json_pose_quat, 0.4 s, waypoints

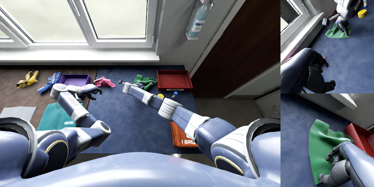R 556 26 19, 0 0 -100, 84 -55 0, 25, tips 15 19 125, 15 74 125, 6 43 75, -10 40 66, -22 39 60. L 447 311 132, 1 -14 -99, -76 64 -10, 24, tips 15 -20 124, 15 -74 125, 6 -43 75, -10 -40 66, -22 -39 60. Base. Head 0 60. Camera 100 2 777, 49 0 -87, 0 -100 0
{"right": {"position": [0.556, 0.026, 0.019], "rotation": [0.001, 0.880, 0.475, 0.002], "gripper": 0.025, "thumb": [0.015, 0.019, 0.125], "index": [0.015, 0.074, 0.125], "middle": [0.006, 0.043, 0.075], "ring": [-0.010, 0.040, 0.066], "little": [-0.022, 0.039, 0.060]}, "left": {"position": [0.447, 0.311, 0.132], "rotation": [0.026, 0.421, -0.904, 0.068], "gripper": 0.024, "thumb": [0.015, -0.020, 0.124], "index": [0.015, -0.074, 0.125], "middle": [0.006, -0.043, 0.075], "ring": [-0.010, -0.040, 0.066], "little": [-0.022, -0.039, 0.060]}, "base": [0.000, 0.000, 0.000], "head": [0.001, 1.051]}

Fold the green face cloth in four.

{"right": {"position": [0.555, 0.025, 0.016], "rotation": [-0.001, 0.878, 0.478, -0.003], "index": [0.016, 0.074, 0.125], "middle": [0.007, 0.043, 0.074], "little": [-0.021, 0.039, 0.060]}, "left": {"gripper": 0.025, "thumb": [0.015, -0.019, 0.124], "middle": [0.006, -0.044, 0.074], "little": [-0.021, -0.039, 0.060]}}
